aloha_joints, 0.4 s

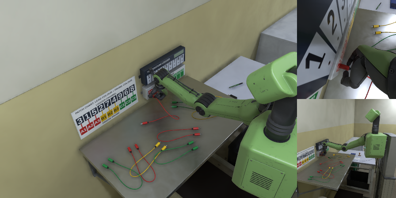R joints 57 15 45 -84 108, 726 -340 71, 52 36 -78, -24 -81 -53, 9, tips 17 30 106, 18 64 108, 7 44 73, -10 40 65. Torso joints 753. Base. Camera 45 568 1030, 47 -60 -65, -83 -56 -8
[0.991, 0.268, 0.783, -1.474, 1.885, 0.10, 0.017, 0.030, 0.106, 0.018, 0.064, 0.108, 0.007, 0.044, 0.073, -0.010, 0.040, 0.065, 0.753, 0.000, 0.000, 0.000]

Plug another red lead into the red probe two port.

[0.919, 0.292, 0.983, -1.611, 1.883, 0.10, 0.017, 0.029, 0.106, 0.017, 0.064, 0.108, 0.007, 0.044, 0.074, -0.010, 0.040, 0.066, 0.753, 0.000, 0.000, 0.000]
